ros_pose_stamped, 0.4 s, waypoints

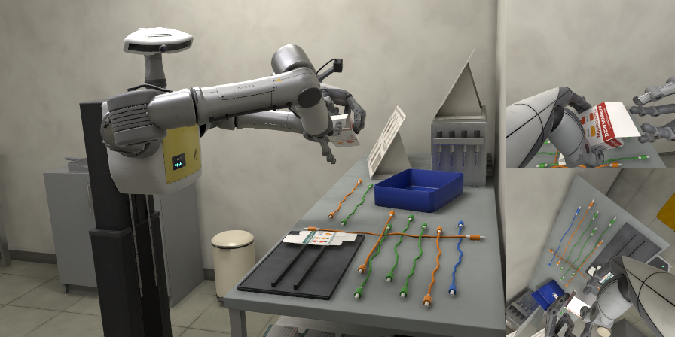R 625 -135 393, 4 99 -15, 10 -15 -98, 63, tips 15 28 134, 25 64 135, 5 150 123, -11 65 131. L 619 -42 355, 19 -47 -86, -97 -25 -7, 63, tips 12 -10 134, 27 -88 136, 8 -91 135, -11 -46 60. Base. Camera 945 -1412 563, -38 90 -21, 92 37 -7
right_pose: {position: {x: 0.6253, y: -0.1352, z: 0.3930}, orientation: {x: -0.756, y: -0.024, z: -0.050, w: 0.652}}
right_gripper: {position: 0.0626}
right_thumb: {thumb_x: 0.0149, thumb_y: 0.0282, thumb_z: 0.1339}
right_index: {index_x: 0.0250, index_y: 0.0642, index_z: 0.1355}
right_middle: {middle_x: 0.0054, middle_y: 0.1498, middle_z: 0.1234}
right_ring: {ring_x: -0.0112, ring_y: 0.0646, ring_z: 0.1314}
left_pose: {position: {x: 0.6188, y: -0.0424, z: 0.3550}, orientation: {x: 0.757, y: -0.600, z: 0.226, w: 0.130}}
left_gripper: {position: 0.0632}
left_thumb: {thumb_x: 0.0120, thumb_y: -0.0104, thumb_z: 0.1335}
left_index: {index_x: 0.0265, index_y: -0.0882, index_z: 0.1355}
left_middle: {middle_x: 0.0081, middle_y: -0.0914, middle_z: 0.1349}
left_ring: {ring_x: -0.0110, ring_y: -0.0463, ring_z: 0.0603}
base: {forward: 0.0000, left: 0.0000, turn_left: 0.000}

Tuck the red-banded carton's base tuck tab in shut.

right_pose: {position: {x: 0.6263, y: -0.1200, z: 0.3801}, orientation: {x: -0.757, y: -0.024, z: -0.051, w: 0.651}}
right_thumb: {thumb_x: 0.0151, thumb_y: 0.0283, thumb_z: 0.1339}
right_middle: {middle_x: 0.0054, middle_y: 0.1497, middle_z: 0.1232}
right_ring: {ring_x: -0.0111, ring_y: 0.0646, ring_z: 0.1314}
left_pose: {position: {x: 0.6187, y: -0.0425, z: 0.3550}, orientation: {x: 0.757, y: -0.600, z: 0.225, w: 0.130}}
left_gripper: {position: 0.0482}
left_thumb: {thumb_x: 0.0080, thumb_y: -0.0284, thumb_z: 0.1315}
left_index: {index_x: 0.0258, index_y: -0.0821, index_z: 0.1352}
left_middle: {middle_x: 0.0078, middle_y: -0.0814, middle_z: 0.1330}
left_ring: {ring_x: -0.0110, ring_y: -0.0456, ring_z: 0.0610}
